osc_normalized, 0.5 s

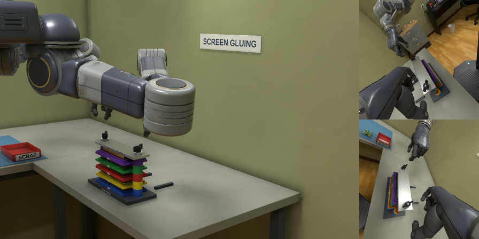R 368 -130 207, 0 0 -100, 56 83 0, 36, tips 14 12 112, 15 82 113, 6 44 73, -10 41 62, -21 39 58. L 365 122 209, 0 0 -100, 2 100 0, 35, tips 16 -12 111, 15 -81 113, 6 -43 73, -10 -40 64, -21 -40 57. Base. Camera -307 -1133 500, 61 77 -20, 79 -62 2

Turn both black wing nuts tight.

[-0.029, -0.351, 0.188, 0.001, -0.002, 0.091, 0.26, 0.000, 0.000, 0.000, 0.000, 0.000, 0.000, 0.000, 0.000, 0.000, 0.000, 0.000, 0.015, -0.003, -0.002, 0.011, -0.010, 0.364, 0.177, 0.005, -0.001, 0.306, 0.26, 0.000, 0.000, 0.000, 0.000, 0.000, 0.000, 0.000, 0.000, 0.000, 0.000, 0.001, 0.012, -0.002, 0.002, 0.012, 0.000, 0.000, 0.000]
